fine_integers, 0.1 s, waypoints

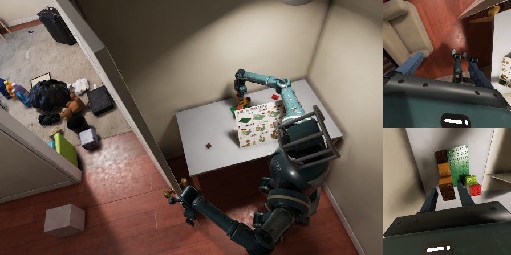R 442 -609 165, -2 0 -100, -62 78 1, 47. L 431 367 491, 0 0 -100, 0 -100 0, 110. Base. Camera 195 616 1625, 29 -49 -82, -94 -31 -14
44207,-60870,16475,10325,-29520,-87,4733,43105,36749,49127,31414,2,3,11000,0,0,0

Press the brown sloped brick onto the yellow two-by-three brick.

44207,-60870,16875,10295,-29683,-34,4733,43134,36717,49007,31417,2,2,11000,61,28,0
